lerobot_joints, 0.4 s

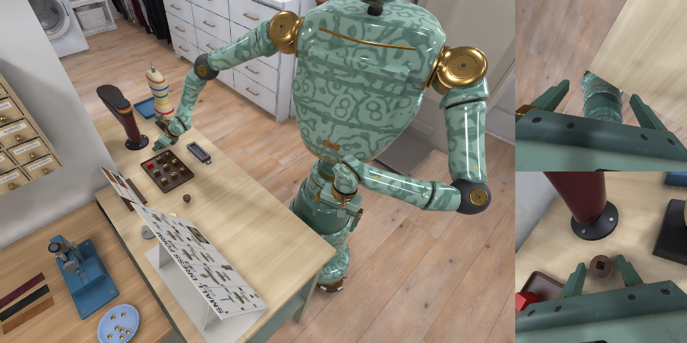R joints 42 62 -121 46 23 -28 -17, 250 -766 819, 19 -68 -71, -96 -27 0, 56. L joints 45 31 -75 116 85 -118 118, 328 101 960, 6 0 -100, 2 -100 0, 110. Torso joints 476. Base. Camera 874 151 1722, -58 -35 -74, -51 86 0
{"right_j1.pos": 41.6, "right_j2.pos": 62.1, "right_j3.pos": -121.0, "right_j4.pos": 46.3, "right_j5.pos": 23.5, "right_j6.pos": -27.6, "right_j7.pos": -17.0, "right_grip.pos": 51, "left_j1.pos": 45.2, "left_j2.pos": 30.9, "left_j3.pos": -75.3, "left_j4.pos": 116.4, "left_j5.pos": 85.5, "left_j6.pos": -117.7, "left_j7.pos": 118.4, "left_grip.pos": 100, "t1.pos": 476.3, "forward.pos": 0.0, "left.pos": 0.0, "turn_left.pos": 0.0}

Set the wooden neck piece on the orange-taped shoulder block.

{"right_j1.pos": 41.9, "right_j2.pos": 62.5, "right_j3.pos": -121.1, "right_j4.pos": 46.8, "right_j5.pos": 23.7, "right_j6.pos": -27.7, "right_j7.pos": -17.4, "right_grip.pos": 23, "left_j1.pos": 45.2, "left_j2.pos": 30.9, "left_j3.pos": -75.3, "left_j4.pos": 116.4, "left_j5.pos": 85.5, "left_j6.pos": -117.7, "left_j7.pos": 118.4, "left_grip.pos": 100, "t1.pos": 476.3, "forward.pos": 0.0, "left.pos": 0.0, "turn_left.pos": 0.0}
